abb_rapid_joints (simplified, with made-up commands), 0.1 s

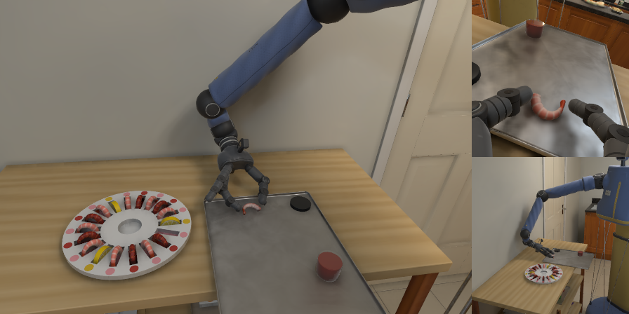R joints 76 35 -125 67 -69 67 53, 603 -269 37, -67 61 -42, 61 78 16, 94, tips 0 -36 175, 15 124 157, -15 37 178. Torso joints 947. Base. Camera 343 381 567, 37 -79 -49, -89 -45 3
MoveAbsJ [75.8,35.4,-125.4,67.4,-69.1,66.9,53.2], v10, fine, tool0;
g_MoveTo 93.6;
Set_thumb [0.0,-35.5,175.4];
Set_index [15.2,124.5,157.2];
Set_middle [-15.2,36.8,178.4];
Set_torso [947.5];
Set_base [0.0,0.0,0.0];

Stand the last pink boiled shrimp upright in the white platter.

MoveAbsJ [75.4,35.0,-125.6,66.7,-69.0,67.1,52.9], v40, fine, tool0;
g_MoveTo 93.5;
Set_thumb [0.0,-35.6,175.4];
Set_index [15.2,126.8,155.6];
Set_middle [-15.2,36.4,178.3];
